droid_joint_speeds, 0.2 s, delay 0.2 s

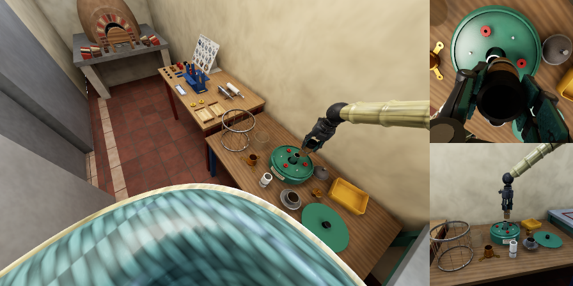R joints 113 13 40 87 -58 -51 43, 813 -35 981, 0 0 -100, 16 -99 0, 46. Torso joints 780. Base. Camera 106 50 1621, 46 40 -80, 66 -75 0

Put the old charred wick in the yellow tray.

[-0.06, 0.26, -0.13, 0.00, -0.09, 0.09, -0.23, 0.66, 0.000, 0.000, 0.000, 0.00]
